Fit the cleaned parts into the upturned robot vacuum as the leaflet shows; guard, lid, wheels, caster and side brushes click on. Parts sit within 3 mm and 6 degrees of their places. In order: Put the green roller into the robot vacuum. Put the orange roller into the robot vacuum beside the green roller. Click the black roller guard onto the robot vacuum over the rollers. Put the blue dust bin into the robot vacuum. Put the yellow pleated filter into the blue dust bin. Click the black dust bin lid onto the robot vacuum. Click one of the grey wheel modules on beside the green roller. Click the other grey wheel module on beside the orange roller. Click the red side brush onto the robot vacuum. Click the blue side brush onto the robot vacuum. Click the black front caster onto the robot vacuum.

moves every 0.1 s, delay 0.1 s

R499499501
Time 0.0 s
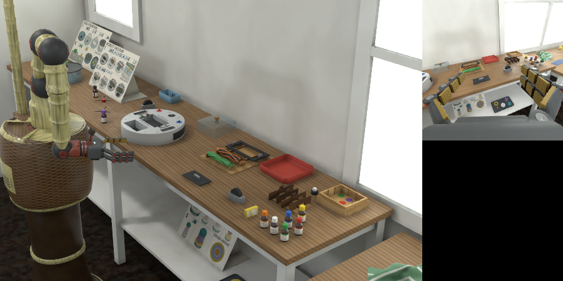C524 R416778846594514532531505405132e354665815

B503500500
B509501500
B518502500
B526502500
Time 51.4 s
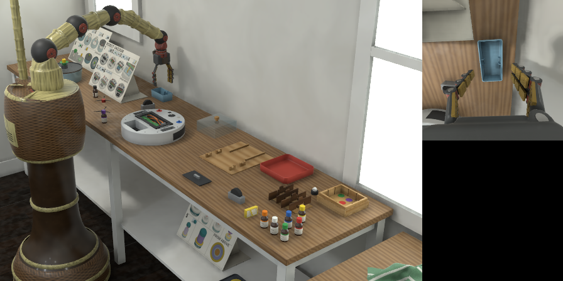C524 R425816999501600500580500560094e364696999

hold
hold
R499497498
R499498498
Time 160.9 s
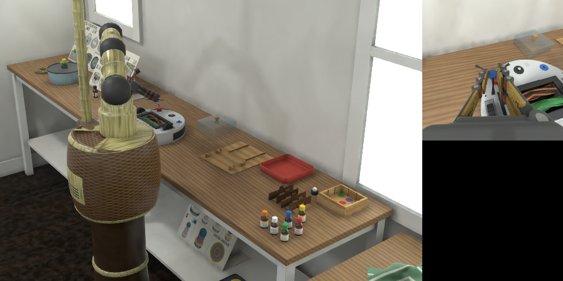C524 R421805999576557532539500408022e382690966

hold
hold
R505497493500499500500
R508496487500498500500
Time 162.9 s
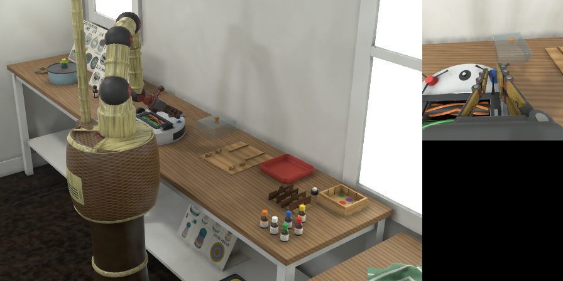C524 R454813999566558549560500420022e406675952

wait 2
R500498498
hold
R501498498501499500500
hold
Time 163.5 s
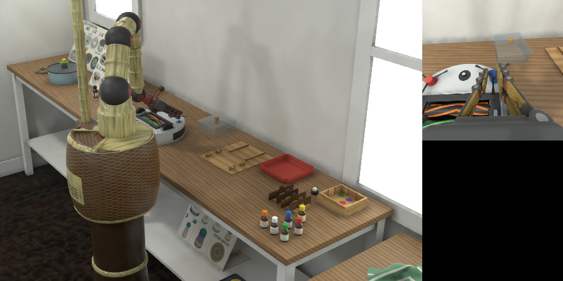C524 R454813999566558549560500420022e407675952

R500498499
R499498499
R500499498499501500500
R502501496499501501500
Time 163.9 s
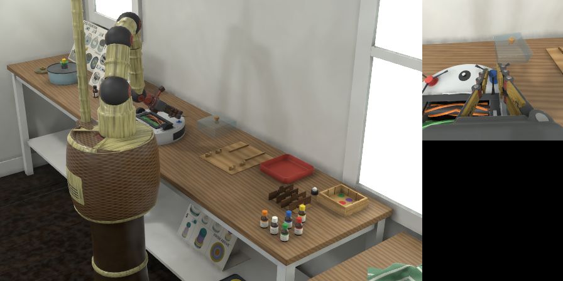C524 R454814999565557549560500420022e407675952

R502503496499500501500
R502504497
R500503498
R499503499
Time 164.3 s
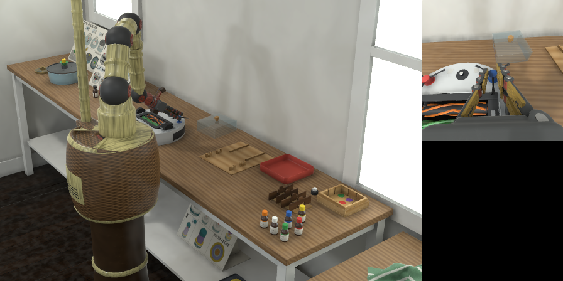C524 R455816999565559548560500420022e408676953

R499502499
R500501499
R500500499
hold
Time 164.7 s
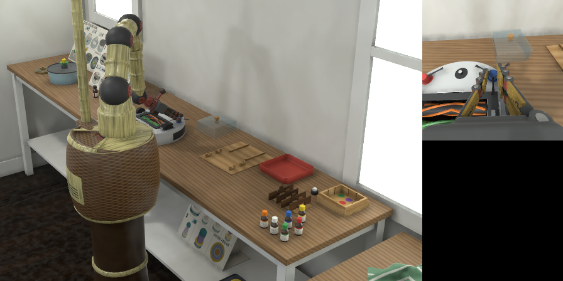C524 R455817999565559548560499420022e408677953

hold
hold
R500500498
R500503498
R500505499
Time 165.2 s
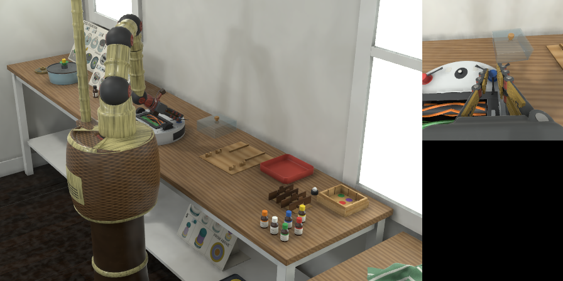C524 R455818999565559548560500420022e408678954

R500505499
R500507499
R501509499
R501510499
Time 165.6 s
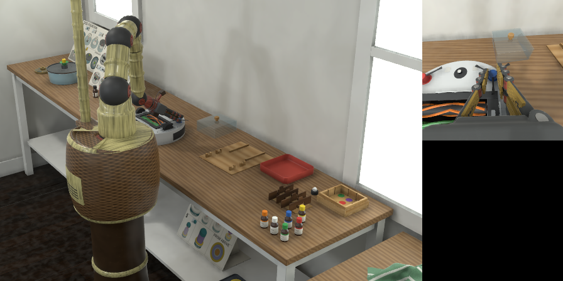C524 R455819999566558549560500420022e408680955

R501509500
hold
hold
R500502499
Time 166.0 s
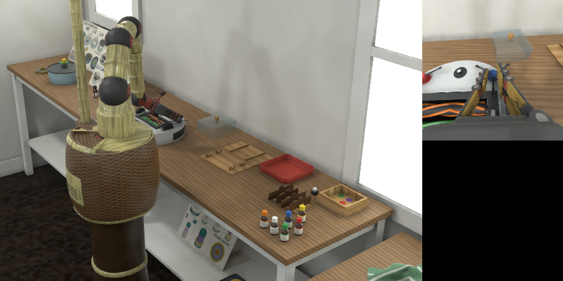C524 R455819999566557549560500420022e408680955

R499497499
R499496499
hold
hold
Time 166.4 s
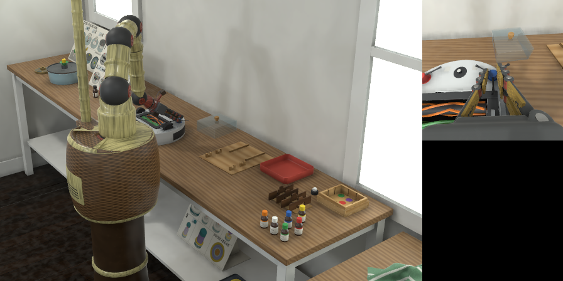C524 R455819999565559548560499420022e408678954

R499497497
hold
hold
hold
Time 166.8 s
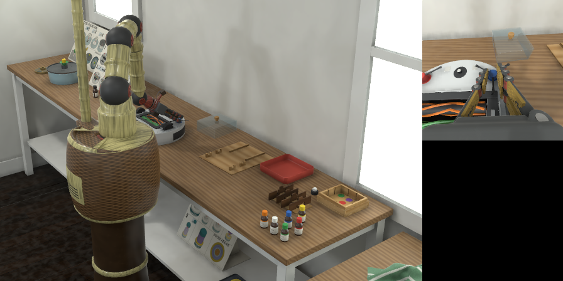C524 R455819999565559548560500420022e408678954

R499497497500500500512
hold
hold
hold
hold
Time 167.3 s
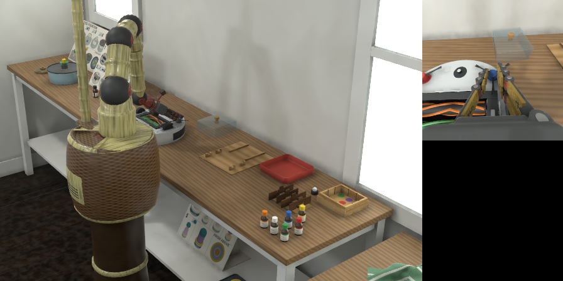C524 R455818999565559548560500420028e408678954

hold
hold
hold
hold
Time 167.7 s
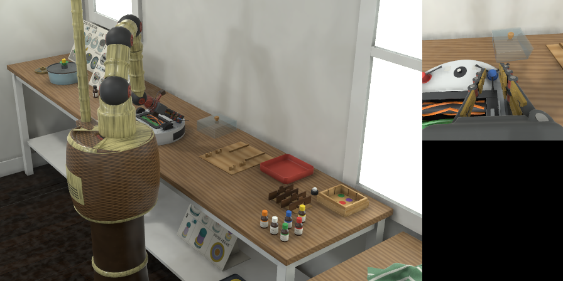C524 R455818999565559548560499420034e408678954

hold
R499494499
R500491500
R501485499
R503480496500501500500
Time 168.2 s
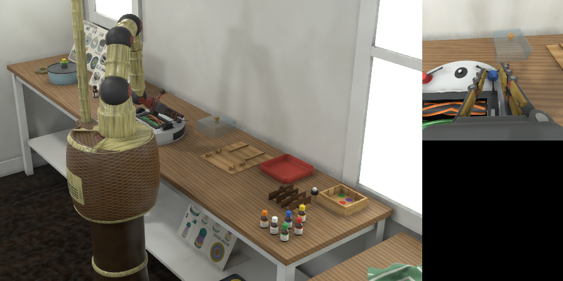C524 R455816999565559548560499420034e408676952

R509478490500503500500
R516480482500504500520
R526485473500507500500
R534490466500509500500
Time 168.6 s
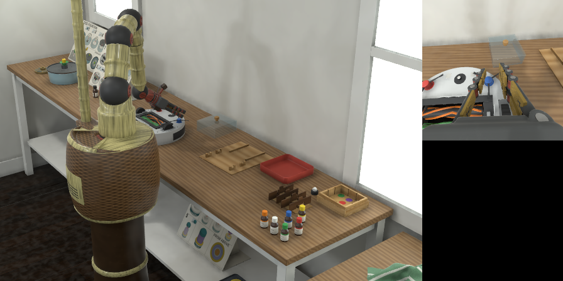C524 R460808999567559545556500417034e411668948

R538494461500511500500
R540496459500511500500
R540496459500512499500
R539496459500512499500
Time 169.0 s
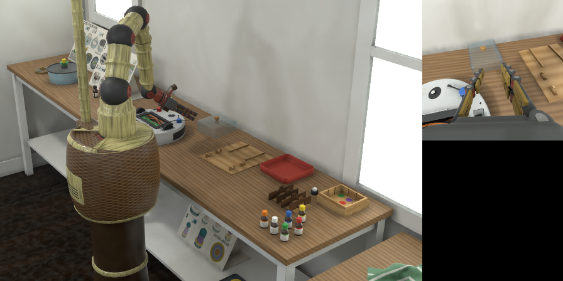C524 R479806998574559533541500409054e421666943

R539496459500512499500
R540496459500512500500
R540497458500512500500
R539497458500512499500
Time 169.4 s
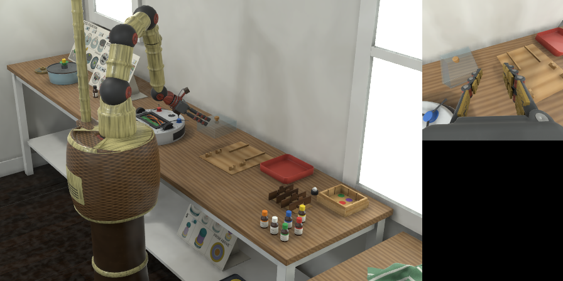C524 R496805981578559520525500403054e431664938

R539497458500513499500
R539497459500513500500
R539498459500512500500
R540499459500512499500
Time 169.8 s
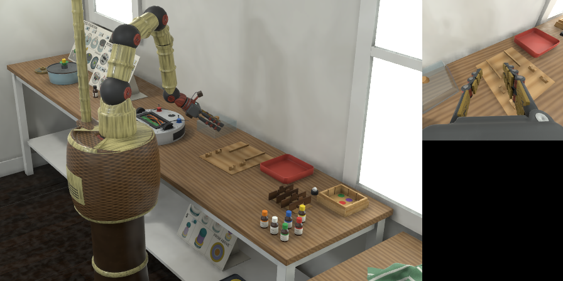C524 R511805966580559508509500400054e442664932

R540500459499512499500
R539500459499512500500
R538501459500512500500
R539501458500512499500
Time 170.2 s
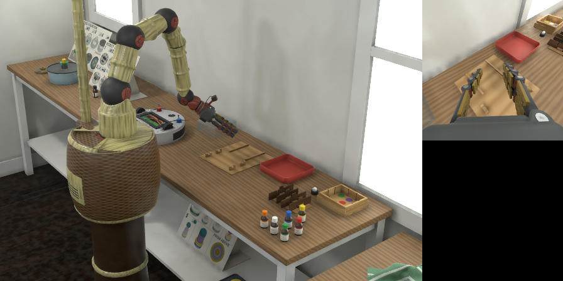C524 R529806949580559493492500400054e454666926

R539501459500511499500
R539502459500511500500
R539503459500511500500
R539503459500511499500
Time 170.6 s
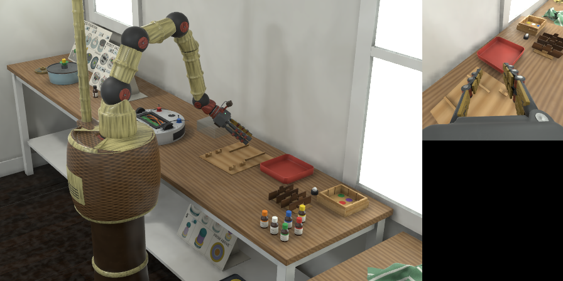C524 R548808930577560478473500404054e466669919

R539504460500510499500
R538504460500510500500
R538504459500510500500
R539502460500510499500
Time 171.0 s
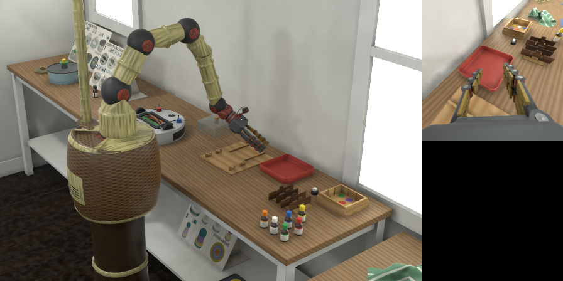C524 R566810913573559467459500409054e477674911

R538502459500509499500
R539500460500509500500
R538501460500508500500
R539501461500508499500
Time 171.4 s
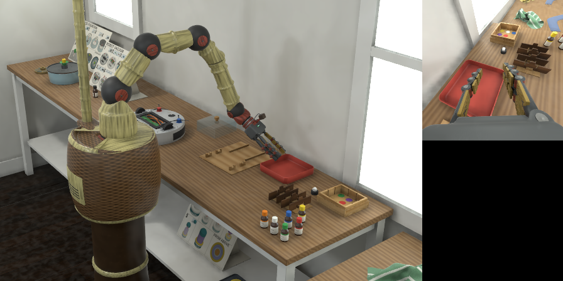C524 R583812896568559457447500415054e487680903

R537505461500508499500
R537507462500508500500
R536511462499507500500
R536512463499507499500
